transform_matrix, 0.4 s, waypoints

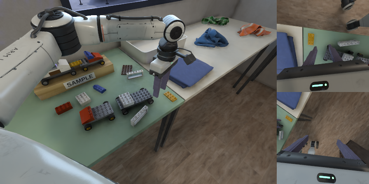R 510 -290 308, 0 0 -100, -4 -100 0, 128. L 531 99 72, -1 0 -100, -97 26 1, 51. Base. Head 24 46. Camera 144 32 464, 63 28 -73, 40 -92 0
right matrix: 0.999 -0.041 0.000 0.510 -0.041 -0.999 0.000 -0.290 0.000 0.000 -1.000 0.308; gripper: 0.128
left matrix: -0.258 -0.966 -0.013 0.531 -0.966 0.258 0.005 0.099 -0.001 0.014 -1.000 0.072; gripper: 0.051
base: 0.000 0.000 0.000
head: 0.414 0.812

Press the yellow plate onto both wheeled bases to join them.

right matrix: 0.999 -0.041 0.000 0.510 -0.041 -0.999 0.002 -0.290 0.000 -0.001 -1.000 0.308
left matrix: -0.512 -0.859 -0.001 0.580 -0.859 0.512 0.007 0.048 -0.005 0.004 -1.000 0.043
